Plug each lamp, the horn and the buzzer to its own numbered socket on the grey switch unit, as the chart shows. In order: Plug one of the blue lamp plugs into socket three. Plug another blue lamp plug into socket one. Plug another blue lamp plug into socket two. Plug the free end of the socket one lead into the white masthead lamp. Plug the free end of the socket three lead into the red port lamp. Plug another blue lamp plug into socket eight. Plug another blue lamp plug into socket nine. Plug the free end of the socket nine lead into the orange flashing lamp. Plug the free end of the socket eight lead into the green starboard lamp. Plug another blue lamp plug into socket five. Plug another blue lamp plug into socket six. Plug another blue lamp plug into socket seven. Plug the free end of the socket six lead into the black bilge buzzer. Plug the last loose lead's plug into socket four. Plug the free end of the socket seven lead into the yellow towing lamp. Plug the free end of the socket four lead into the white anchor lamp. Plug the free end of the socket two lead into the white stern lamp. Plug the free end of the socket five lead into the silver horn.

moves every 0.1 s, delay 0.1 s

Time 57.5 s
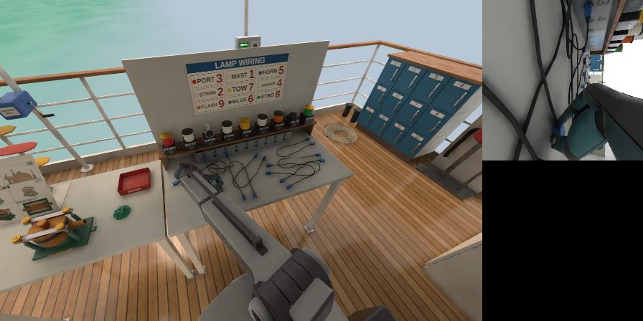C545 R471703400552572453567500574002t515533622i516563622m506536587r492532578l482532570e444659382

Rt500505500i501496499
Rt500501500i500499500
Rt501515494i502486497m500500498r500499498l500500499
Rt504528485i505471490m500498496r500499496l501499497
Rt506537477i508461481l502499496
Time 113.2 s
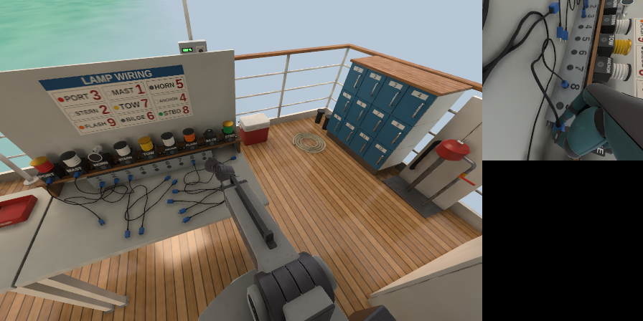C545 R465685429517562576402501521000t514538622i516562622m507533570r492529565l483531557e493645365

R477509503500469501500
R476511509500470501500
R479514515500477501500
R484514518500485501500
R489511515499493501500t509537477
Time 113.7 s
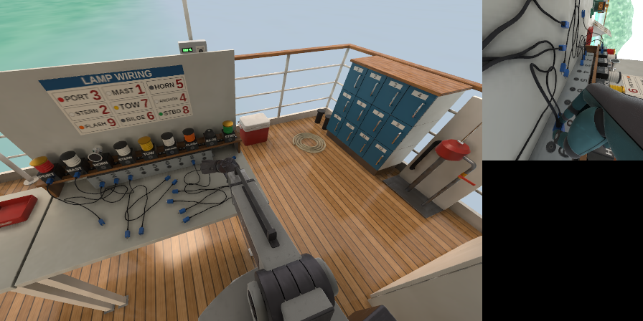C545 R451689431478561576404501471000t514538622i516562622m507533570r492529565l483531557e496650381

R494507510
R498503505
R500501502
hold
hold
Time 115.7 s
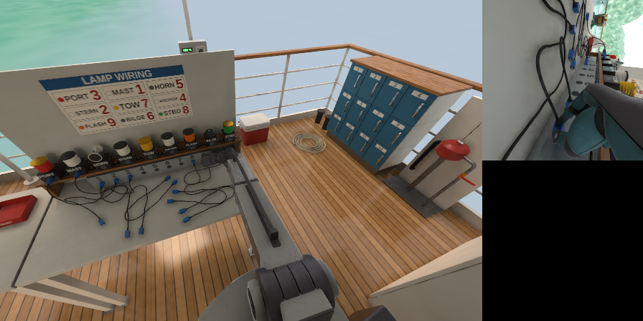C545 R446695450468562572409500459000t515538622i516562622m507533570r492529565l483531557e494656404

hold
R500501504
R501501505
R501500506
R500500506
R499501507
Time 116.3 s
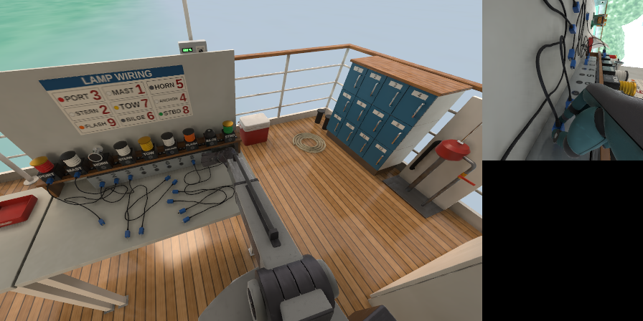C545 R446695451467562571409500458000t516538622i516562622m507533570r492529565l483531557e494656405

R499501508
R499501509
R499501510
R498502510
R498502511500501500500t504536478
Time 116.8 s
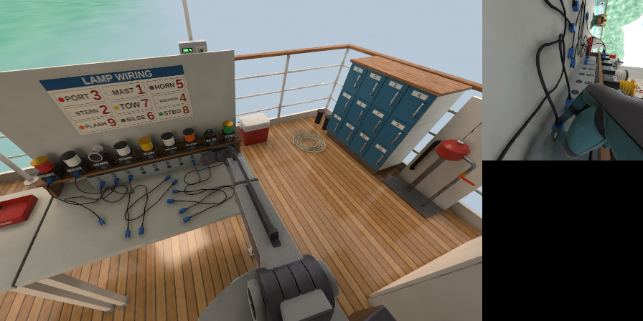C545 R446695452467562571409500458000t517538622i516562622m507533570r492529565l483531557e494656407

hold
R499502507
R500503505
R501503502
R501502501
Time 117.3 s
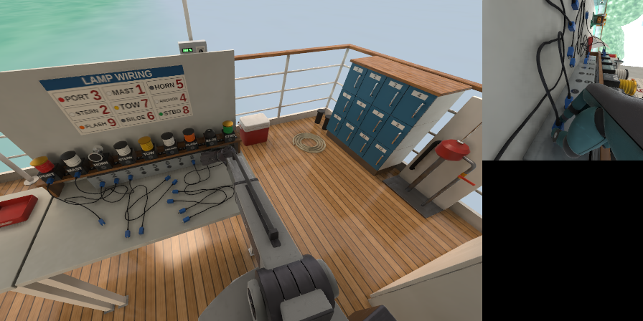C545 R445695452467562571409500458000t517538621i516562622m507533570r492529565l483531557e493656408

R501502500
hold
hold
hold
hold
Rt503520491i504479493r500500499l500500501
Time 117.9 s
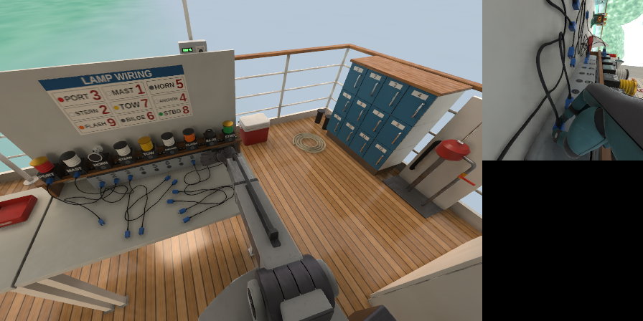C545 R446695451467562571409500459000t515538621i516562622m507533570r492529565l483531557e493656406

R500501502t501500500i500499500r500500499l500500499
R500500502t500499500i499500500r499500500l501500500
R501498500i499500500r499500500l501500500
R504493495t500499500r500501500l500500501
R507487488500502500500i500501500r501500500
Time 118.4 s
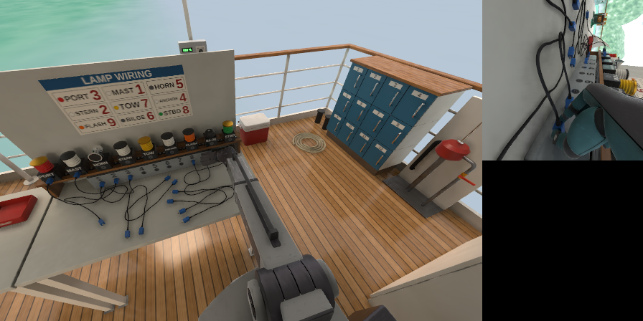C545 R446695451468562571409500459000t515536622i515565623m507533570r491528565l483531556e493656406

R513481479500511500500t500495499i499504500m500500501l500500501
R518478473500521500500t500489500i499508500m500502505r500500505l500500506
R520480472499529499500t500489500m500501510r500500506l500499507
R520484476499533499500i500504500m500500510r499502509l499501507
R517488481500530500500i500501500m499502509l500500504
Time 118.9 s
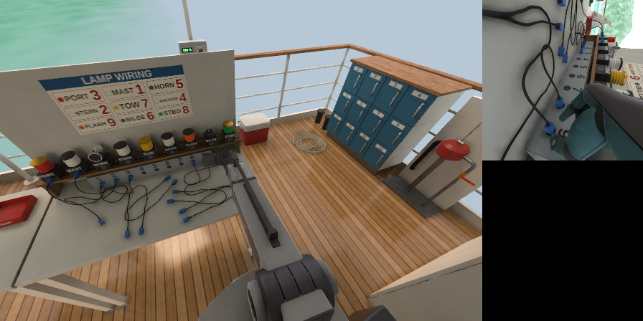C545 R454686441488563577401500484010t515528622i515571623m507534575r492529570l483531561e495647386

R513490486501526500500i500498500r499502505l500502507
R511492488501523500500m499503504r500501503l500501506
R510494489500522500500i500499500m500501503r500501502l500501505
R510496490500521500500
R510496491500521500500m500500502
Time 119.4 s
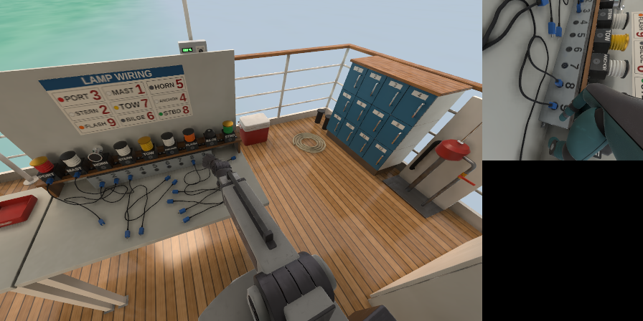C545 R463682432524564573405500531014t515525622i515570623m506536585r491531578l482532569e488642367

R512496490500524500500
R516495488500530499500
R520494486500535499500
R523494484501538499500
R525496482501538499500
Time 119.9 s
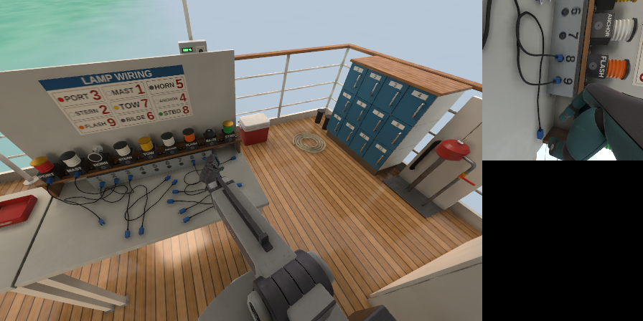C545 R472679425555564553431500572014t515525622i515571623m506536586r491532578l482532570e478640359

R527499481500536500500
R527502481500533500500
R527507482499526499500
R522511486499517499500
R515512492499509499500
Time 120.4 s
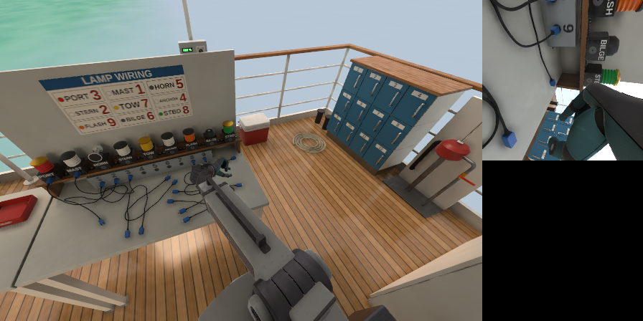C545 R486679413575565514482499598014t515525622i515571623m506536587r491532578l482532570e471640359

R508510497
R503506499
hold
hold
R504511502500499500500
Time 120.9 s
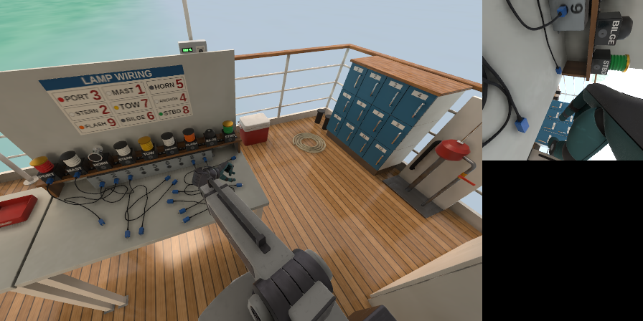C545 R490683410576564508490500600014t515525622i515571623m506536587r491532578l482532570e472643359

R507523502
R508531501500499500500
R508534501500498500500
R507532501
R505526501
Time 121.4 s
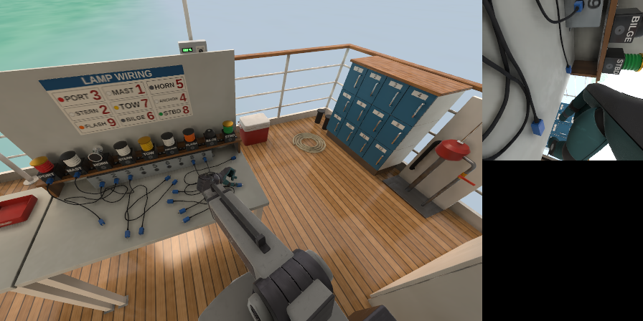C545 R494695411576564509488499599014t515525622i515571623m506536587r491532578l482532570e475653359

R502518500
R501510500
R500504501
hold
R500500501
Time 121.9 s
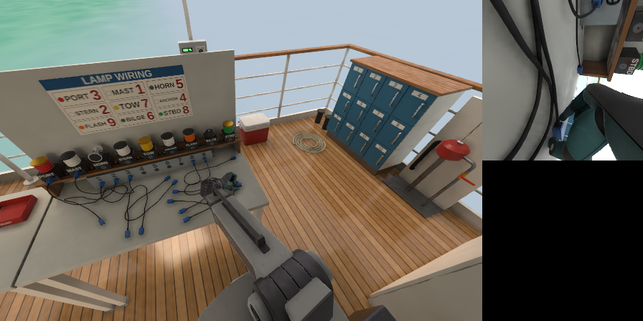C545 R495704411576564510488499599014t515525622i515571623m506536587r491532578l482532570e476660359

hold
Rt499501500i500495499
Rt500504500i501492499
hold
Rt500504500i500499500
Rt500503500
Rt500503500i500501500
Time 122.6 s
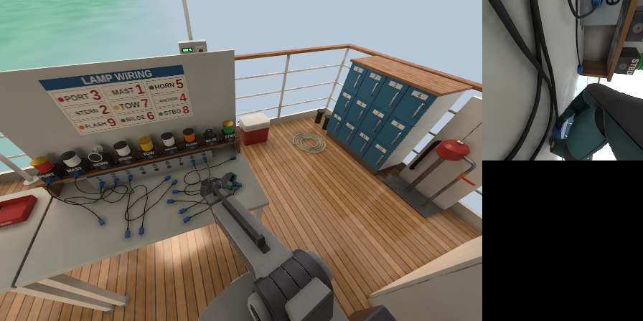C545 R495704411576564510488499599007t515528622i516564622m506536587r491532578l482532570e476660359

Rt500504500i500499500
Rt500504500i500499500
Rt500504500
Rt499504500i500498500
Rt500504500i501496499
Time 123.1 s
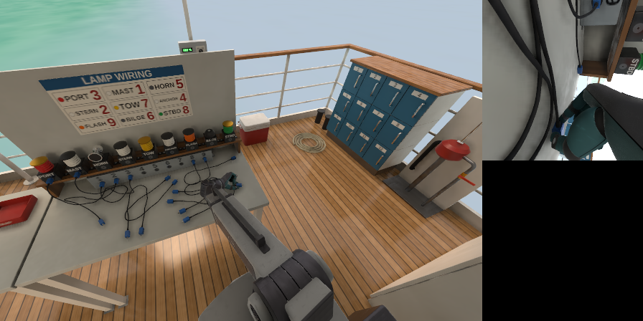C545 R495704411576564510488499599002t515533622i516564622m506536587r491532578l482532570e476660359

hold
Rt501507498i501492499
Rt503521490i504478493m500499496r500499496l500500498
Rt505533481i506465485m500498496l501499496
Rt505535479i506462482m500498496r500499496
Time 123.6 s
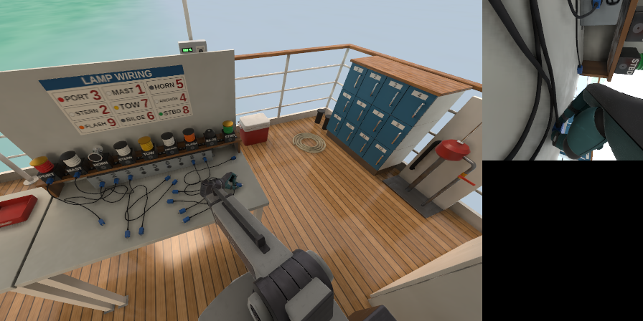C545 R495704411576564510488499599000t515536622i517562622m506536586r491531578l482532569e476660359

Ri505461481m500498496r500499496l502500496
Rt507533480m501498496r500499496l502500496
R500499501t508534480m501499496r500499496
R499493501m501499496r500499496l501499496
R496484502500498500500m500499496r500499496l500499496
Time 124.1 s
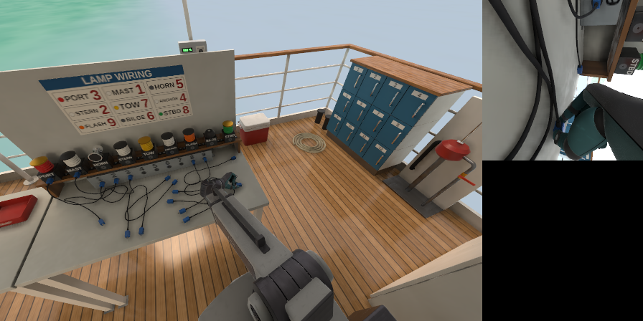C545 R495703411576564510488499599000t514538621i516562622m507533580r492530572l484531562e475660359

R487475505500492500500t508534479i508462481m500499496r500499496
R478469509500485500500m500499496r500499496l500500498
R471470513500479499500m500499496r500500496
R468475516500476499500
R466479519500474500500m500500497r500500496l500501499
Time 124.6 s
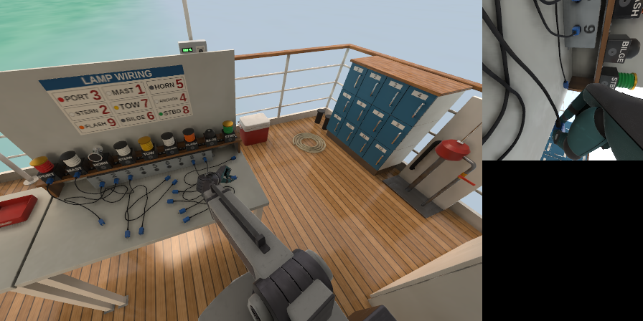C545 R486691414573564524469500595000t514537621i516561622m507532574r492528567l484530558e474649357

R466481520500472500500
R467482520501471500500
R468483519501470500500m500500498
R470484516500469500500
R473484513500469500500
